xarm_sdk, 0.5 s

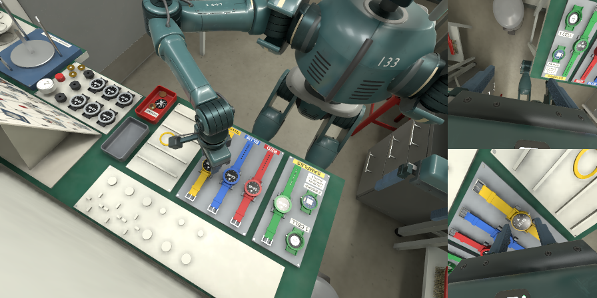R 438 -194 39, 0 -1 -100, -54 -84 1, 51. L 343 232 179, 0 0 -100, 0 -100 0, 110. Base. Camera 676 -68 622, -44 -17 -88, -51 85 9
right.set_servo_cartesian([437.9, -193.7, 39.0, 179.4, -0.1, -32.6])
right.set_gripper_position(392)
left.set_servo_cartesian([342.9, 232.0, 178.7, 180.0, 0.0, 0.0])
left.set_gripper_position(850)
base.move(0.0, 0.0, 0.0)

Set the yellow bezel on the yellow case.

right.set_servo_cartesian([433.6, -276.6, 56.7, 179.4, 0.0, -32.6])
right.set_gripper_position(421)
left.set_servo_cartesian([342.9, 231.7, 178.8, 180.0, 0.0, 0.0])
